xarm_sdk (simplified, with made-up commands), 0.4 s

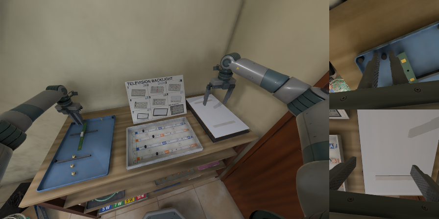R 660 -414 174, 0 0 -100, 0 -100 0, 128. L 747 513 21, 0 0 -100, -15 -99 0, 22. Base. Camera 140 -12 610, 75 -10 -66, -14 -99 0
right.set_servo_cartesian([660.2, -414.0, 173.8, -180.0, 0.1, 0.0])
right.set_gripper_position(850)
left.set_servo_cartesian([747.0, 513.1, 21.2, 179.8, 0.2, -8.4])
left.set_gripper_position(148)
base.move(0.0, 0.0, 0.0)

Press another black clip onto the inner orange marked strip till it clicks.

right.set_servo_cartesian([660.2, -414.3, 173.7, -179.9, 0.1, 0.0])
left.set_servo_cartesian([747.4, 512.6, 20.9, 179.8, -0.2, -8.4])
left.set_gripper_position(2)
